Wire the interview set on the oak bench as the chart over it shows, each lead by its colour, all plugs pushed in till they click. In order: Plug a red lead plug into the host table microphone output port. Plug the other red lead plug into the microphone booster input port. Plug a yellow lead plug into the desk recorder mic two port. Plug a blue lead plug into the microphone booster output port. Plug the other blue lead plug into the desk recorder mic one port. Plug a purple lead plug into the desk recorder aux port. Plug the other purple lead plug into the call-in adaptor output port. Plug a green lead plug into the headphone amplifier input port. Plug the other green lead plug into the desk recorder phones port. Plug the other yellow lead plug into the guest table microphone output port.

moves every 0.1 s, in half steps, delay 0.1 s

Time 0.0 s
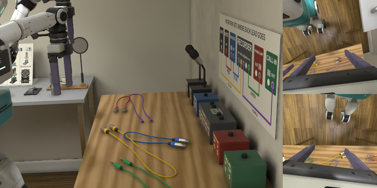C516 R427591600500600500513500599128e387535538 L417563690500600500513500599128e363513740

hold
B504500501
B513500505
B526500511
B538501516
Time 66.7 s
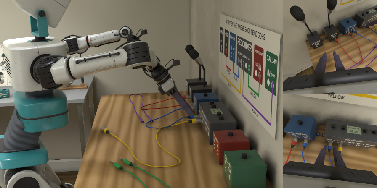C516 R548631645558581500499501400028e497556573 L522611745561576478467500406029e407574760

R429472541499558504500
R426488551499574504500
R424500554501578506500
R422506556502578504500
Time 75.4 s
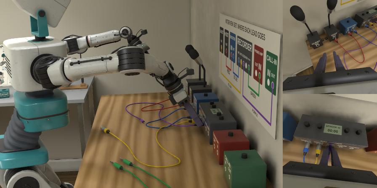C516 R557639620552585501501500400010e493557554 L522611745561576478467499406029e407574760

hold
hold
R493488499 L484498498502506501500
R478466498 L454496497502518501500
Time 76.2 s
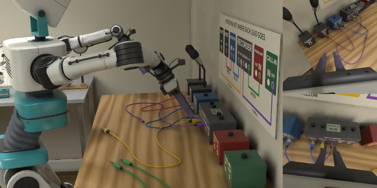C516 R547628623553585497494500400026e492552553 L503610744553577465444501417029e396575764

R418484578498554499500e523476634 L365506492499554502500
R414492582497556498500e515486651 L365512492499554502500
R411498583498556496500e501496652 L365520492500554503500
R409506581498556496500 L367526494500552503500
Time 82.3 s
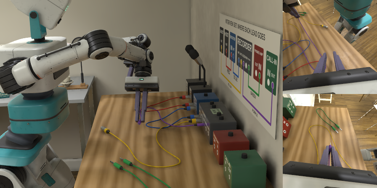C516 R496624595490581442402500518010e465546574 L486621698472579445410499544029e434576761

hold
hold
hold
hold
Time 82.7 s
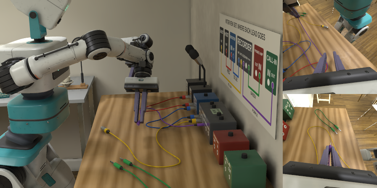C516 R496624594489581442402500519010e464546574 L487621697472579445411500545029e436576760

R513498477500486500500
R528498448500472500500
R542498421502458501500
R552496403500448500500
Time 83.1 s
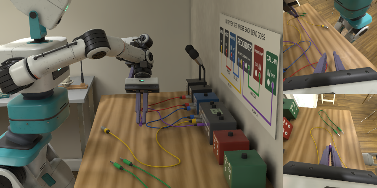C516 R499624589495581441400500509010e463545569 L487621697472579445411500545029e436576760

R557496397500442500500
R558498395500440500500
R560500397500440500500
R558502398500438500500
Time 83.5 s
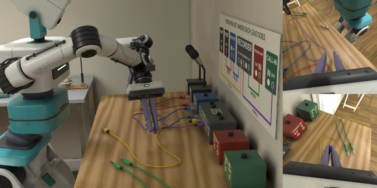C516 R511624567519581445406500467010e458539548 L487621697472579445411500545029e436576760

R558504398500438500500e441520381
R557508400501440498500e434544378
R556512398501440498500e428554389
R554512400498440499500
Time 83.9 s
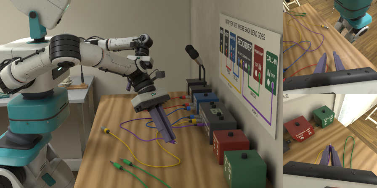C516 R524625544542581460430500428010e446544522 L487621697472579445411500545029e436576760

R552514403498440499500
R551516408500442500500e446552446
R545518415501448498500
R540516424501454498500
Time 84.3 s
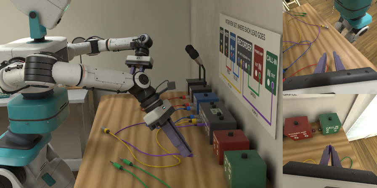C516 R536628523555582482469500405010e432554506 L487621697472579445411500545029e436576760

R541516436500460497500
R545524454498472499500
R545534472498482499500
R542536490
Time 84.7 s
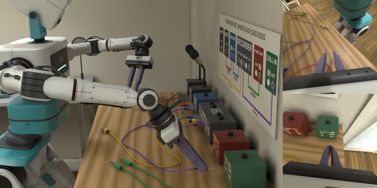C516 R545632509558581499497501400010e432562505 L487621697472579445411500545029e436576760

R532530498
R517514501
R506502502
hold
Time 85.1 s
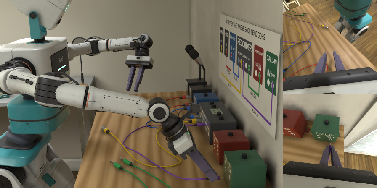C516 R551638508559581501501500400010e438567509 L487621697472579445411500545029e436576760

hold
hold
R512500502500498500500
R522500505
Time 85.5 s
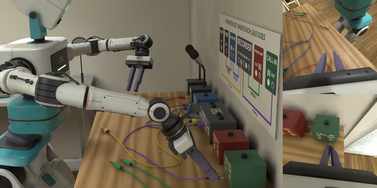C516 R552638508559581501501500400010e439567509 L487621697472579445411500545029e436576760

R520502503
R514500501
R517498501
R523500500
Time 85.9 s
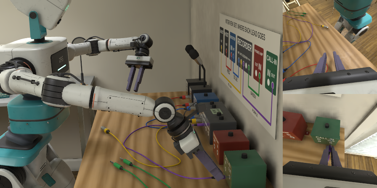C516 R556638508559581501502500400010e442569512 L487621697472579445411500545029e436576760

R530500501
R530500501
R530498501
R526498503
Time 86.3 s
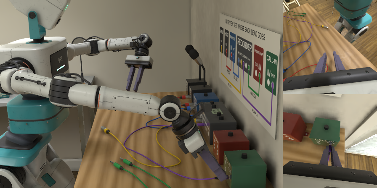C516 R559638508557582501502500400010e447570517 L486621697472579445411500545029e436576760

R512498502 L502502501
R504498501
R500498500 L503500500
R499498502
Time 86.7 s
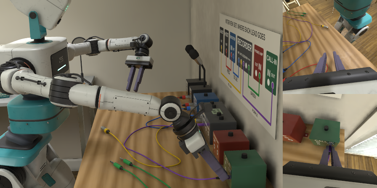C516 R559639508558582501501500400010e447570517 L487621697472579445411500545029e436576760

R499498502
hold
hold
R499498502501498498517
hold
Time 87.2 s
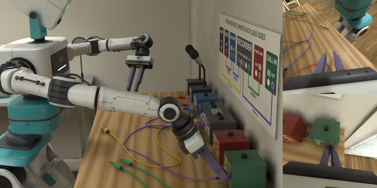C516 R559639508559581501502500400010e446570516 L487621697472579445411500545029e436576760

R497498500500500500500
hold
hold
hold
R492488501
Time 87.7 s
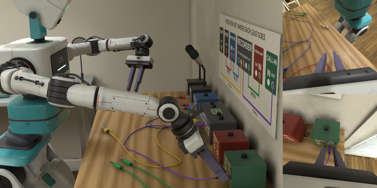C516 R559638508559581501502500400027e445570515 L487621697472579445411500545029e436576760

R473466502
R454448507500488500500
R439446518500470503500
R433458533500450503500
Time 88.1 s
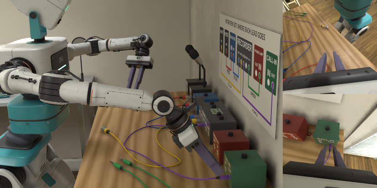C516 R553632509559581503505500400027e439566510 L487621697472579445411500545029e436576760

R431476548500430503500
R430490552500418503500e478512485
R429494553499416504500e493508497
R426496554499416504500e509508505
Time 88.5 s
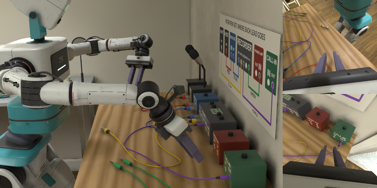C516 R538626518550582528550499413027e430566503 L487621697472579445411500545029e436576760

R425500553499414504500e518510512
R424504550499414502500e524508514
R423510548499414502500e529508518
R424514547499416502500e529504521
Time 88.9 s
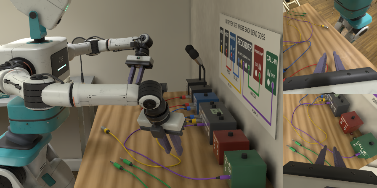C516 R522626528523584550591499459027e432567504 L487621697472579445411500545029e436576760

R424516544499416502500
R425518540496416502500
R427520537497418500500
R437518531497430500500
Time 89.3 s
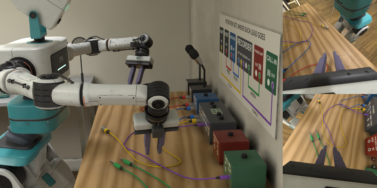C516 R505629538489585552598499521027e438568508 L487621697472579445411500545029e436576760

R451514523497446500500
R469510513499466502500
R487504507502486501500
R496502502500496500500
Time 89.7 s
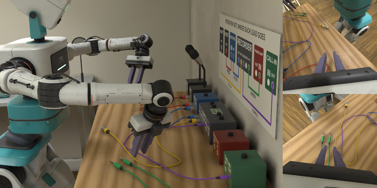C516 R494632543470586542581500559027e440569510 L487621697472579445411500545029e436576760

hold
hold
hold
R485516519
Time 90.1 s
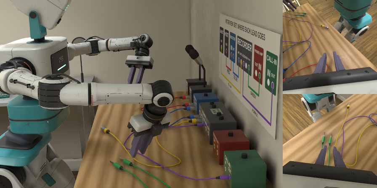C516 R494632543469586541580500561027e440569510 L487621697472579445411500545029e436576760

R468532536
R466542539
R471542536
R478542528
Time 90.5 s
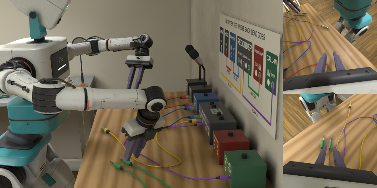C516 R488639550469586541580500561027e436571507 L487621697472579445411500545029e436576760

R484536520e495506496
R491522511
hold
hold
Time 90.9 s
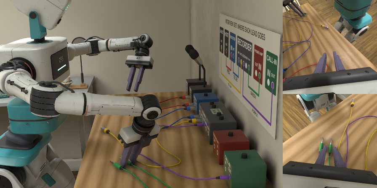C516 R485645554469586541580500561027e435573506 L487621697472579445411500545029e436576760

R500498500500500500473
hold
R500500500
hold
hold
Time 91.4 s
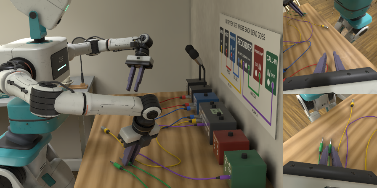C516 R485645554469586541580500561013e435573506 L487621697472579445411500545029e436576760

hold
R500496500
R506472499
R516448500500504500500
R533440503500522500500
R547448505502542501500
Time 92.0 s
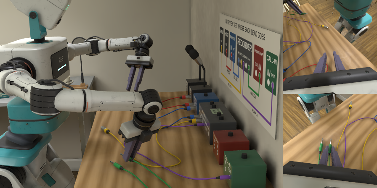C516 R487640554470586541580500559012e435571506 L487621697472579445411500545029e436576760

R560468505502562501500
R565488506500576500500
R566498504498582499500e469492481
R568498501500582497500e471492482
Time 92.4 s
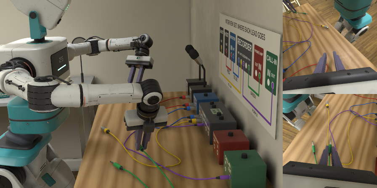C516 R499632555489586550598501520012e433569505 L487621697472579445411500545029e436576760

R568498498501582498500e476492486
R567500497501582498500e480490489
R567498497500582500500e493486497
R565498496500580500500e505482504
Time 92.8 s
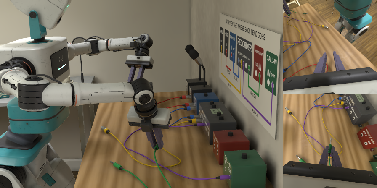C516 R514632555521586547591500459012e428567502 L487621697472579445411500545029e436576760

R563498494500580500500 L500500500
R562498493500582500500
R560498492498582499500
R559500491498578499500
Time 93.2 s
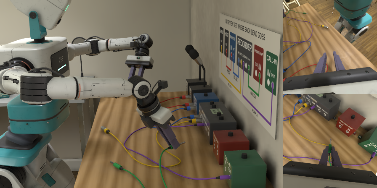C516 R528632554543586527551501414012e431562504 L487621697472579445411500545029e436576760

R557510492500564500500
R556522494500548500500
R549534496500526500500
R540536498
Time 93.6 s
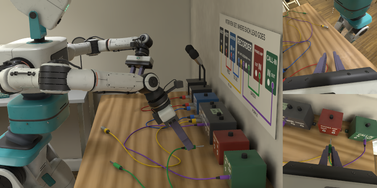C516 R540634552551586503506500400013e443559513 L487621697472579445411500545029e436576760

R524522499500502497500
hold
R500500500500500500500
hold
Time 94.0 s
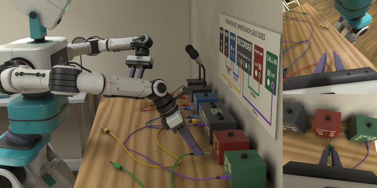C516 R546639552552586501502500400013e447562517 L487621697472579445411500545029e436576760

hold
hold
R511500499500502500500
R521500499
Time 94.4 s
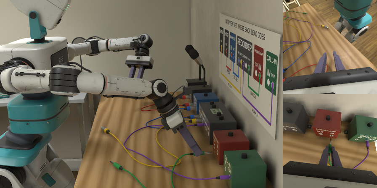C516 R546639552551586501502500400013e447562517 L487621697472579445411500545029e436576760

R520500501
R516500500
R517500498
R520500501
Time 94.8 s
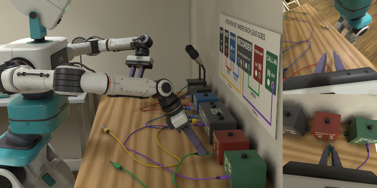C516 R550639552551586501501500400013e450563520 L487621697472579445411500545029e436576760

R523500500500502500500
R523500500e513500518
R528498500e517500521
R531500499
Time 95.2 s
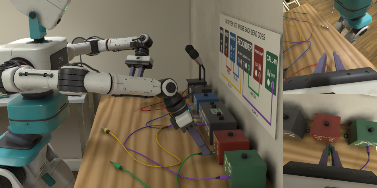C516 R554639552550587501500500400013e452564524 L487621697472579445411500545029e436576760

R537500499
R540500498
R537500499
R522500497
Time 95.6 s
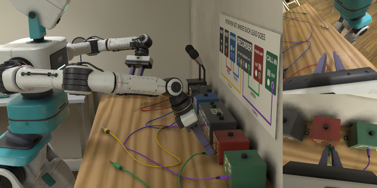C516 R557639552549587501500500400013e455565528 L487621697472579445411500545029e436576760

R511500499
R504500498
R500500500
R498500499
